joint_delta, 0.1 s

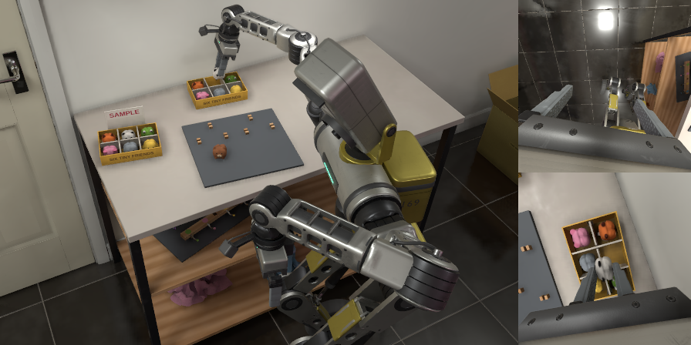R joints 62 97 -66 46 -75 80 -56, 261 -756 899, 25 -2 -97, 9 -100 4, 29. L joints -12 128 38 120 -47 88 -134, 317 250 1066, 0 0 -100, 0 -100 0, 110. Torso joints 331. Base. Camera 488 926 2028, -16 -70 -69, -98 21 1

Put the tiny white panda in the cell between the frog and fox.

R547397579331376546401499 L499501500500500500500500 B500500500
